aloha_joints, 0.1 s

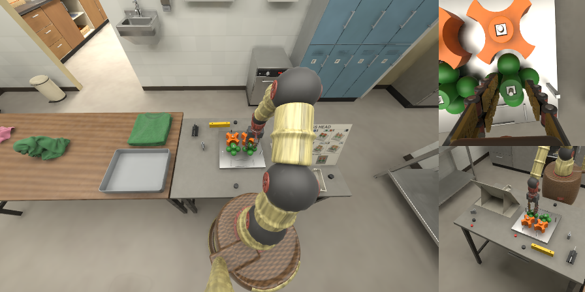R joints 29 15 38 97 0 30 -2, 477 -244 899, 0 0 -100, -44 -90 0, 46. Torso joints 262. Base. Camera 42 162 1741, 51 -20 -84, -37 -93 0
[0.501, 0.253, 0.657, 1.698, -0.004, 0.527, -0.040, 0.35, 0.262, 0.000, 0.000, 0.000]

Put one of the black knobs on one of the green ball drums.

[0.502, 0.248, 0.653, 1.701, -0.004, 0.534, -0.041, 0.35, 0.262, 0.000, 0.000, 0.000]
